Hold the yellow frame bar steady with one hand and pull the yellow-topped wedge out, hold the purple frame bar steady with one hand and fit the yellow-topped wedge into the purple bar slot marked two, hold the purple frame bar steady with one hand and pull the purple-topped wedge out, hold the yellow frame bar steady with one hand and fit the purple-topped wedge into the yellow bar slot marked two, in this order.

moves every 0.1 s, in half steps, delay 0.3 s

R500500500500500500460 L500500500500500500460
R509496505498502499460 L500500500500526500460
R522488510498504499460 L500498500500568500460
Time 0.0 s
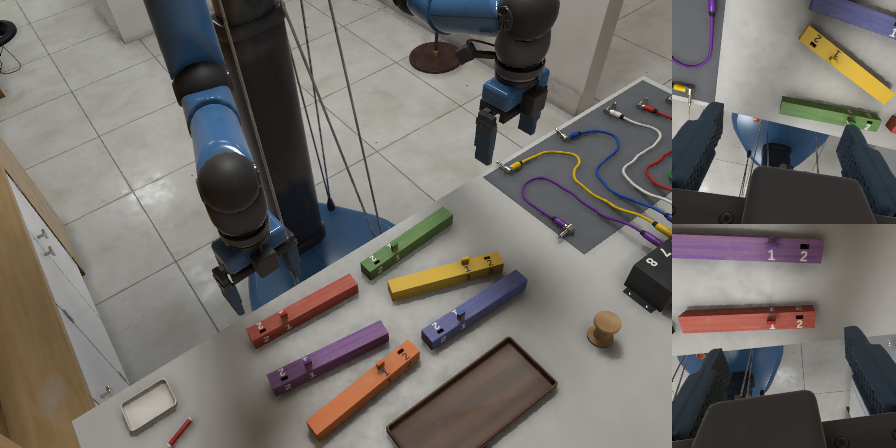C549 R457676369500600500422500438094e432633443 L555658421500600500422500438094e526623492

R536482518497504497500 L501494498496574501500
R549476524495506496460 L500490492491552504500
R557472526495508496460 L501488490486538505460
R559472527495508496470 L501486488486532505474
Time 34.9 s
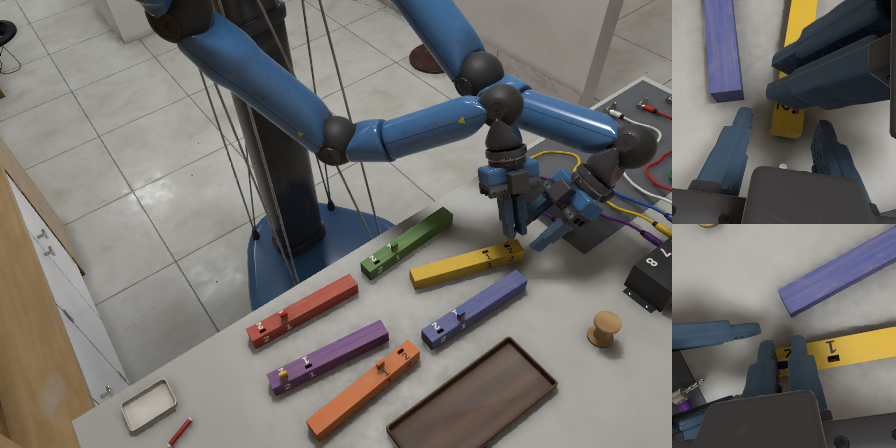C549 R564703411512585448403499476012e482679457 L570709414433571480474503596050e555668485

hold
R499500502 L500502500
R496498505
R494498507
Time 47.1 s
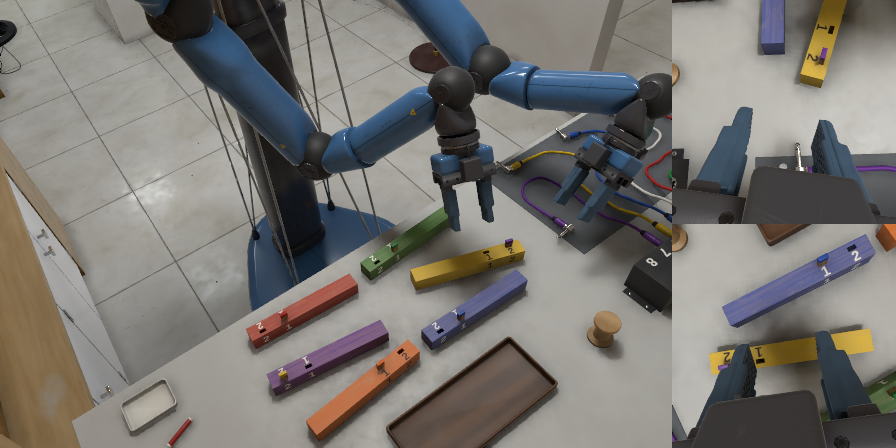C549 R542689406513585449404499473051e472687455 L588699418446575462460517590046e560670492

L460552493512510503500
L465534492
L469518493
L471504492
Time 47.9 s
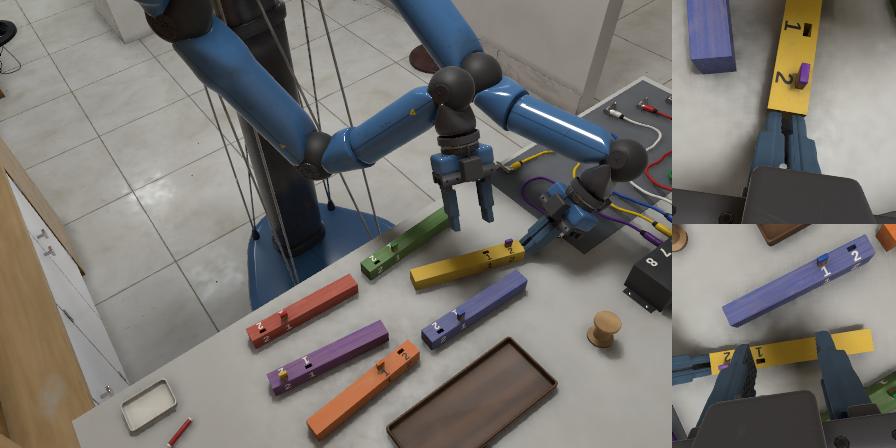C549 R542689406513585449404499473051e472687455 L571720415438577483473500596007e554669485

L488500499
hold
hold
hold
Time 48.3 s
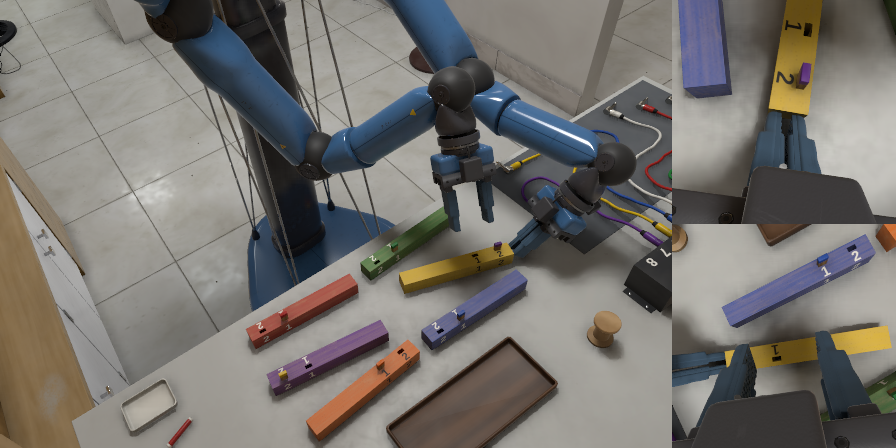C549 R542690406513585449404499473051e472687455 L566720413438577483473500596007e551672485

L514494504
L527486507500500500540
L539468511500500500540
L544450512498500499540
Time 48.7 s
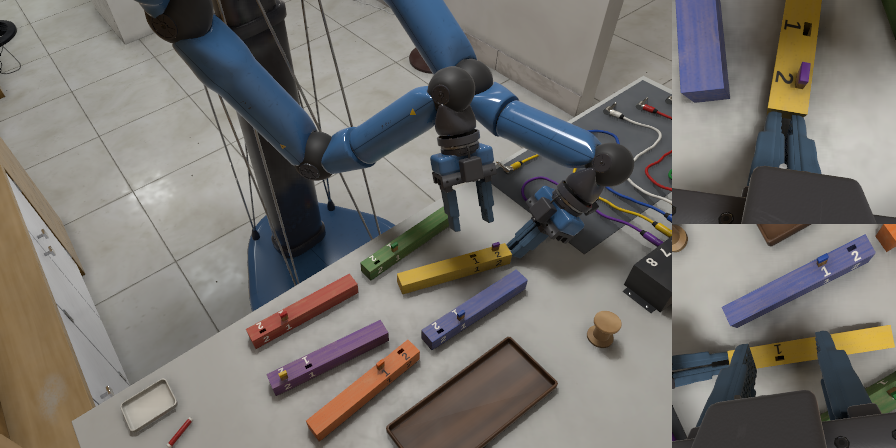C549 R542690406513585449404499473051e472687455 L565720413438577483473500596007e551672485

L551442510491492494540
L554440508483484487537
L551438510481482486500
L545440508482484489500
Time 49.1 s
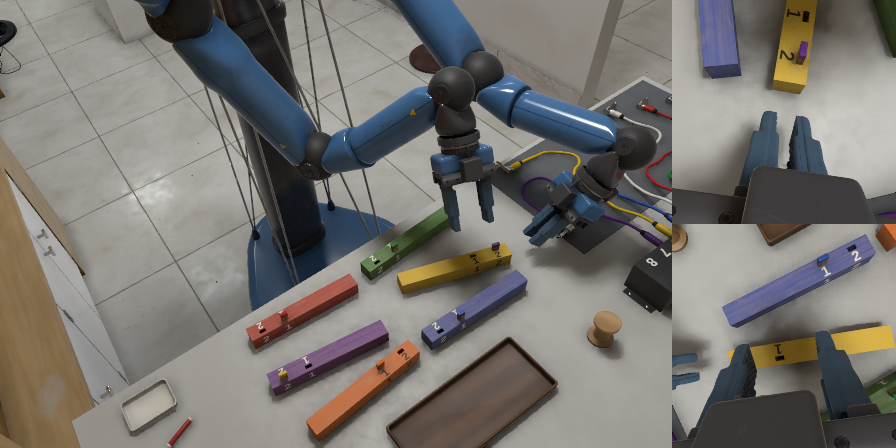C549 R542690406513585449404499473051e472687455 L574712415439577481472502596021e555668485

L534456503488488492500
L520474501493492496500
L508488500
hold
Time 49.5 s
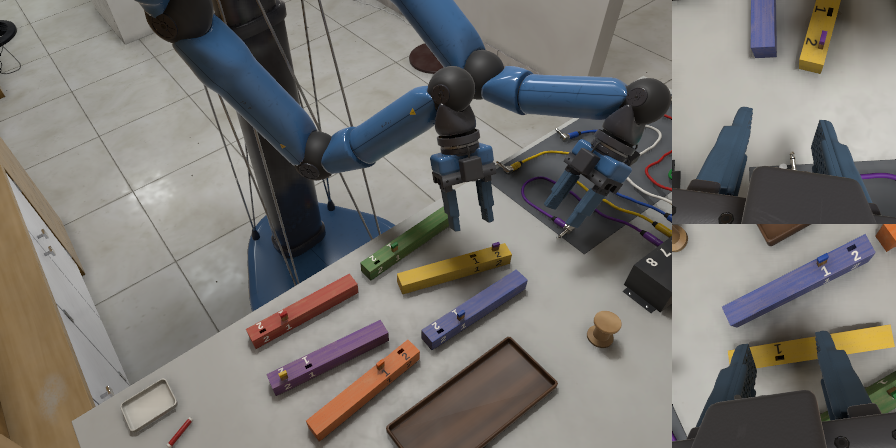C549 R542689406513585449404499473051e472687455 L585699417450578464461517591051e557672491

hold
hold
hold
hold
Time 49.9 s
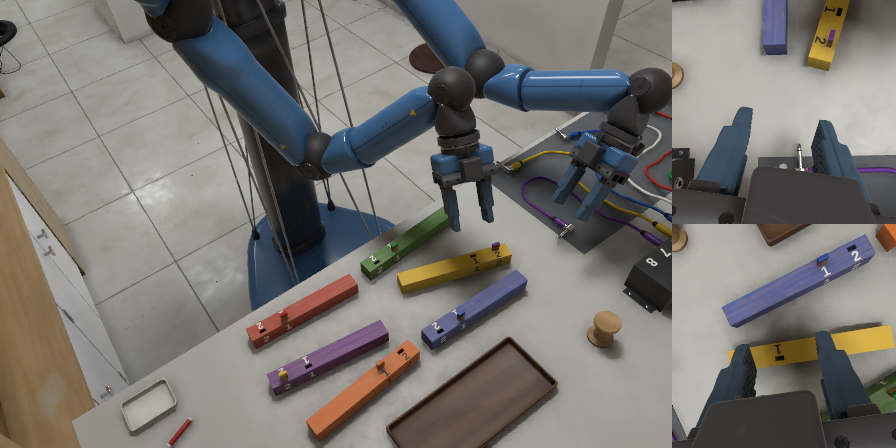C549 R542690406513585449404499473051e472687455 L587697417451578461460520589051e558672492

hold
hold
hold
hold
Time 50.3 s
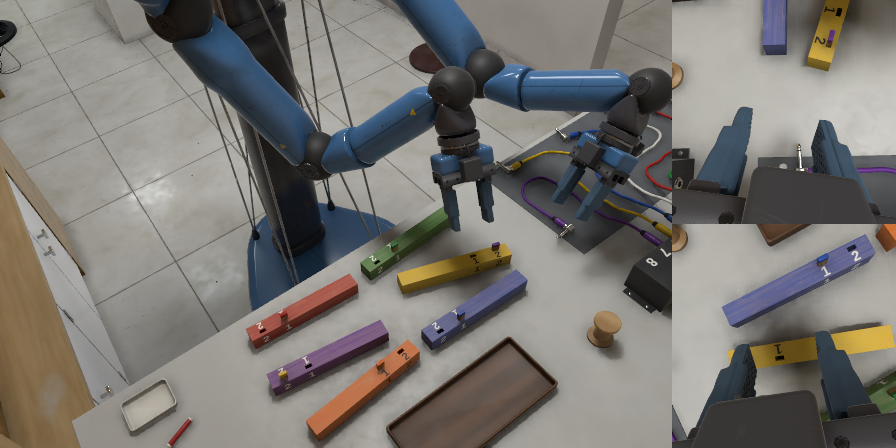C549 R542689406513585449404499473051e472687455 L587697417451578461460520589051e558672492

hold
hold
hold
hold
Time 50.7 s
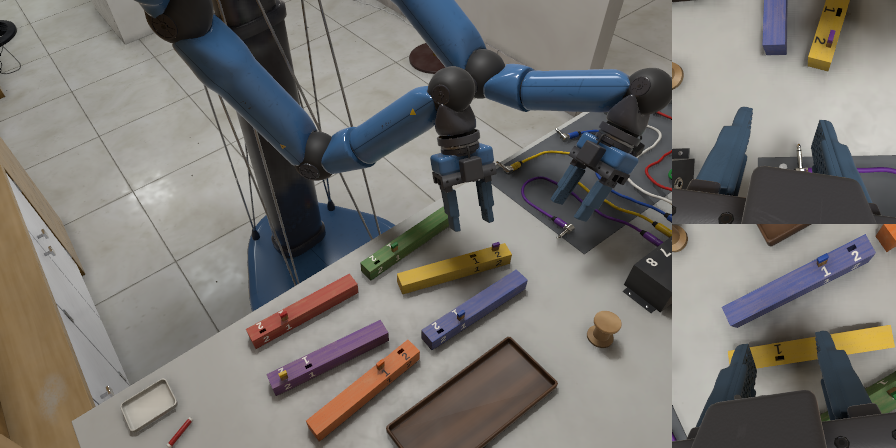C549 R542690406513585449404499473051e472687455 L587697417451578461460520589051e558672492

done
